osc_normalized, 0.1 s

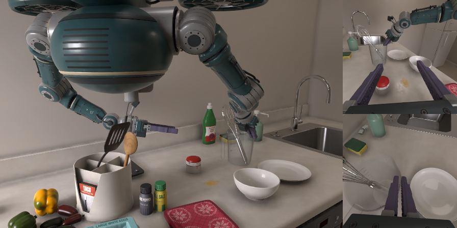R 502 -389 136, 63 -32 -71, -51 -86 -7, 6. L 299 -82 202, 29 -94 -16, -93 -32 17, 80. Camera -609 -277 470, 95 21 -22, 22 -98 0

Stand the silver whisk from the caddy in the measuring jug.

[0.033, 0.009, -0.006, -0.008, 0.008, -0.037, 1.00, 0.000, 0.000, 0.000, 0.000, 0.000, 0.000, -1.00]
